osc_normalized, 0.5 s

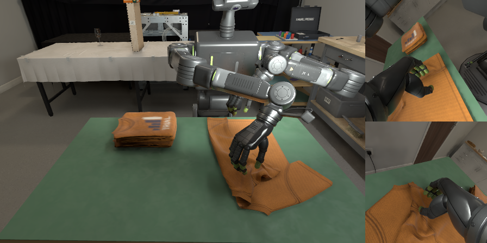R 632 12 65, 14 2 -99, 46 -88 5, 37, tips 15 21 124, 21 73 125, 4 73 125, -13 73 122, -28 75 109. L 306 39 84, 0 0 -100, -9 100 0, 38, tips 15 -20 124, 21 -73 125, 4 -73 125, -12 -74 122, -28 -75 109. Base. Camera 1120 -164 510, -86 -3 -51, -3 100 -2

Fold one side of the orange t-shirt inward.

[0.071, -0.037, -0.236, 0.002, -0.006, -0.010, 0.24, 0.000, 0.000, 0.000, 0.000, 0.000, 0.000, 0.000, 0.000, 0.000, 0.000, 0.000, 0.000, 0.000, 0.000, 0.000, 0.000, 0.000, 0.000, 0.000, 0.000, 0.000, 0.21, 0.000, 0.000, 0.000, 0.000, 0.000, 0.000, 0.000, 0.000, 0.000, 0.000, 0.000, 0.000, 0.000, 0.000, 0.000, 0.000, 0.000, 0.000]
